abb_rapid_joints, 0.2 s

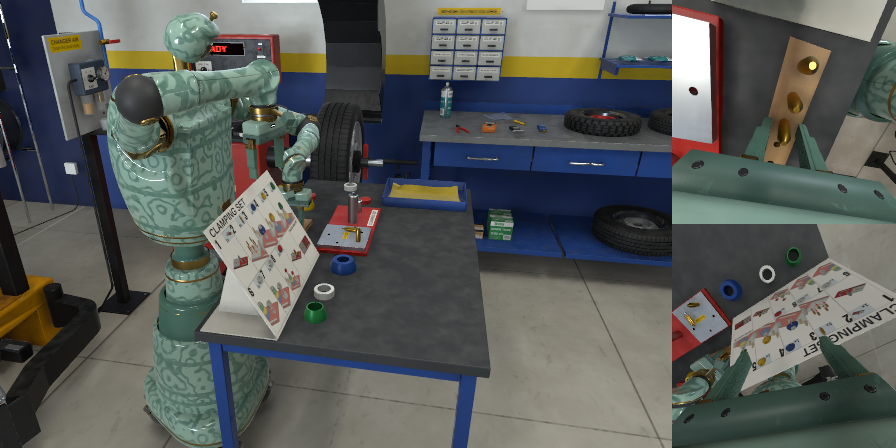R joints 136 51 -111 119 -97 107 -135, 379 -220 340, 0 0 -100, -26 -97 0, 95. L joints 70 32 -95 119 94 -102 32, 337 98 41, 1 0 -100, -100 -1 -1, 34. Torso joints 370. Base. Camera 817 -1324 723, -21 88 -41, 97 23 -1
T_ROB_R: MoveAbsJ [135.5,50.6,-110.7,119.3,-97.4,107.5,-135.5], vmax, fine, tool0;
T_ROB_R: g_MoveTo 94.9;
T_ROB_L: MoveAbsJ [70.0,32.3,-94.8,119.4,93.5,-102.3,31.9], vmax, fine, tool0;
T_ROB_L: g_MoveTo 34.1;
Set_torso [370.2];
Set_base [0.0,0.0,0.0];

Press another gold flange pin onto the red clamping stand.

T_ROB_L: g_MoveTo 0.8;
